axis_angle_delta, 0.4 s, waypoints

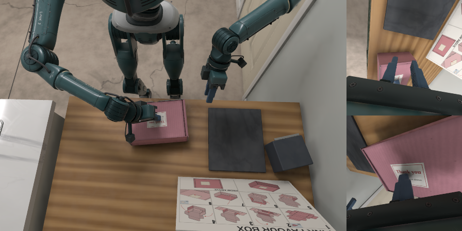R 456 92 91, -16 50 -85, 3 -86 -51, 0. L 392 278 170, 44 -12 -89, 90 10 43, 30. Base. Camera 724 187 920, -32 -4 -95, -5 100 -3

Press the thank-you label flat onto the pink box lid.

right position: -0.1 -0.3 0.5; rotation: -0.86 0.01 0.51 0.9; gripper: 0.4
left position: 0.1 0.0 -0.1; rotation: -0.45 0.89 0.07 0.1
base: 0.0 0.0 0.0
